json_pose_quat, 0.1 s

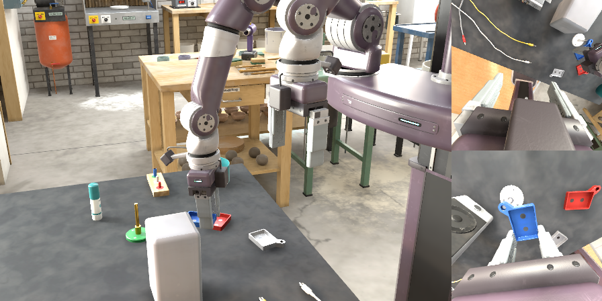R 461 -170 99, -6 4 -100, -70 -71 1, 44. L 411 51 320, 0 0 -100, 0 -100 0, 94. Base. Camera 911 681 633, -47 -81 -37, -86 50 -1
{"right": {"position": [0.461, -0.170, 0.099], "rotation": [0.010, -0.924, 0.380, 0.035], "gripper": 0.044}, "left": {"position": [0.411, 0.051, 0.320], "rotation": [0.001, -1.000, 0.000, 0.001], "gripper": 0.094}, "base": [0.000, 0.000, 0.000]}

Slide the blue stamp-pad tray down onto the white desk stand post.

{"right": {"position": [0.461, -0.170, 0.084], "rotation": [0.013, -0.924, 0.380, 0.035], "gripper": 0.034}}
